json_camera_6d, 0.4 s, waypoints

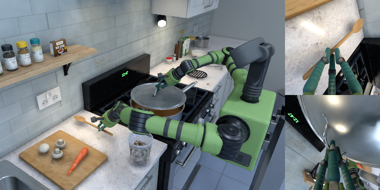R 96 -44 1360, -61 45 65, 60 80 0, 16. L -229 179 1261, -55 49 67, -61 -79 7, 14. Camera 1722, 3 -88 -47
{"right": {"position": [0.096, -0.044, 1.360], "rotation": [0.518, -0.389, 0.761, 0.598, 0.802, 0.003], "gripper": 0.016}, "left": {"position": [-0.229, 0.179, 1.261], "rotation": [-0.565, 0.372, -0.736, -0.612, -0.788, 0.071], "gripper": 0.014}}

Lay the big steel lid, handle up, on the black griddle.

{"right": {"position": [0.112, -0.084, 1.428], "rotation": [0.585, -0.368, 0.723, 0.561, 0.827, -0.033], "gripper": 0.000}, "left": {"position": [-0.198, 0.196, 1.231], "rotation": [-0.806, 0.257, -0.534, -0.434, -0.869, 0.236], "gripper": 0.000}}
